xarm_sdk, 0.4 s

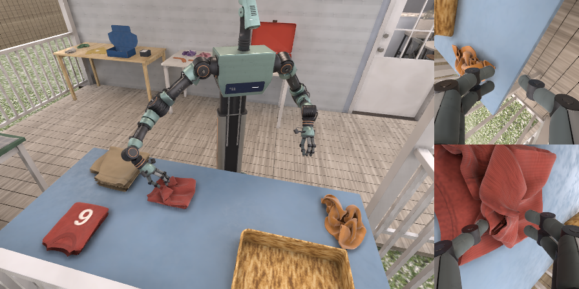R 405 -517 846, 27 58 -77, 29 71 64, 49, tips 0 -34 146, 12 32 146, -12 31 146. L 440 279 962, 58 -18 -80, -81 0 -59, 32, tips 0 25 145, 12 -24 147, -12 -24 147. Base. Camera 1324 -424 1761, -79 17 -59, 21 98 1
right.set_servo_cartesian([404.9, -517.1, 846.3, 140.1, 1.3, 156.8])
right.set_gripper_position(328)
right.move_thumb(0.0, -34.1, 145.6)
right.move_index(11.5, 32.0, 146.3)
right.move_middle(-11.5, 31.4, 146.3)
left.set_servo_cartesian([440.0, 278.5, 961.7, -143.7, -8.3, -96.0])
left.set_gripper_position(213)
left.move_thumb(0.0, 24.7, 145.3)
left.move_index(11.5, -23.9, 146.8)
left.move_middle(-11.5, -24.2, 146.9)
base.move(0.0, 0.0, 0.0)

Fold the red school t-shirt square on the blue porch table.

right.set_servo_cartesian([404.5, -515.7, 847.1, 140.1, 1.3, 156.8])
right.set_gripper_position(322)
right.move_thumb(0.0, -33.2, 145.6)
right.move_index(11.5, 32.2, 146.2)
right.move_middle(-11.5, 32.2, 146.5)
left.set_servo_cartesian([440.0, 278.6, 961.7, -143.7, -8.4, -96.0])
left.set_gripper_position(215)
left.move_thumb(0.0, 25.1, 146.0)
left.move_index(11.5, -23.9, 147.0)
left.move_middle(-11.5, -24.0, 147.1)
base.move(0.1, 0.0, 0.0)
